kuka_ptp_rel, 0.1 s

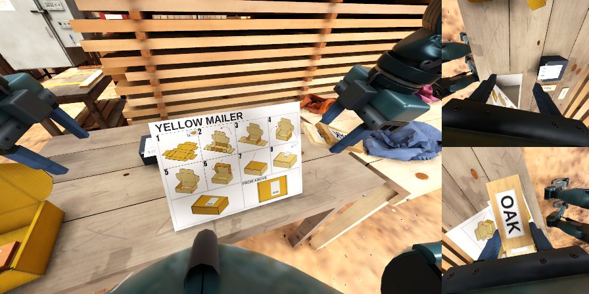R joints 134 73 -101 126 -66 93 -35, 346 -261 260, 21 14 -97, -98 0 -21, 54. L joints 110 73 -75 126 -69 101 -33, 347 265 260, 20 -14 -97, 98 0 21, 74. Torso joints 314. Base. Camera 113 -7 450, 75 -6 -66, -9 -100 0

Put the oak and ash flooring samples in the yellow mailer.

R: PTP_REL {A1 -0.02, A2 -0.07, A3 -0.01, A4 -0.04, A5 -0.01, A6 -0.02, A7 0.02}
R: GRIP(45.1)
L: PTP_REL {A1 -0.03, A2 0.02, A3 -0.02, A4 -0.04, A5 -0.03, A6 -0.02, A7 -0.07}
SET_base({forward -2.6, left 4.3, turn_left 0.00})
